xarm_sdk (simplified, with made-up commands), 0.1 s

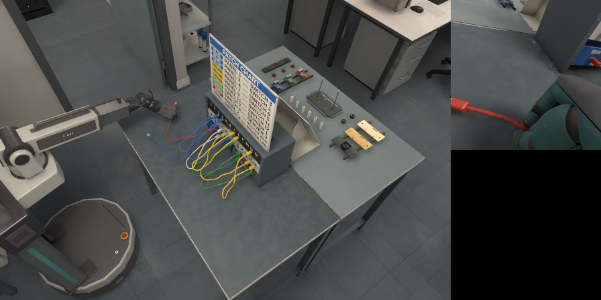R 764 -127 24, 24 18 -95, 58 -81 -1, 0, tips 16 42 123, 18 51 120, 6 36 81, -8 28 64, -17 31 56. Base. Camera 28 -1194 1400, 44 40 -80, 67 -74 0
arm.set_servo_cartesian([764.5, -127.1, 23.9, -179.6, -17.8, 35.7])
arm.set_gripper_position(0)
arm.move_thumb(16.0, 42.0, 123.2)
arm.move_index(17.6, 50.7, 119.6)
arm.move_middle(6.3, 36.2, 81.3)
arm.move_ring(-8.3, 28.4, 64.3)
arm.move_little(-17.2, 31.0, 56.4)
base.move(0.0, 0.0, 0.0)

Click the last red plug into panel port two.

arm.set_servo_cartesian([764.3, -127.3, 23.9, -179.6, -17.8, 35.7])
arm.move_thumb(16.0, 46.5, 119.8)
arm.move_index(17.6, 51.2, 119.6)
arm.move_middle(6.2, 35.2, 81.9)
arm.move_ring(-8.3, 28.9, 66.8)
arm.move_little(-16.2, 30.5, 61.4)
base.move(0.0, 0.1, 0.0)
